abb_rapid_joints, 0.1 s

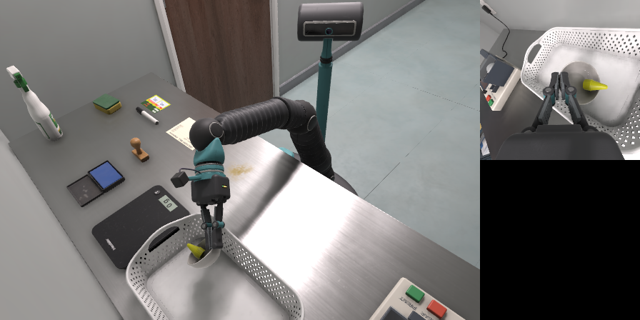R joints 86 15 55 43 66 162, 247 -624 131, 66 -56 -50, -75 -51 -42, 3. Torso joints 138. Camera 601 -797 730, -57 43 -70, 68 73 -10
MoveAbsJ [86.1,15.1,55.1,42.5,66.4,161.8], vmax, fine, tool0;
g_MoveTo 2.6;
Set_torso [137.6];

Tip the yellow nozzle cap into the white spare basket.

MoveAbsJ [88.9,13.6,59.4,51.4,63.7,162.8], vmax, fine, tool0;
g_MoveTo 0.1;
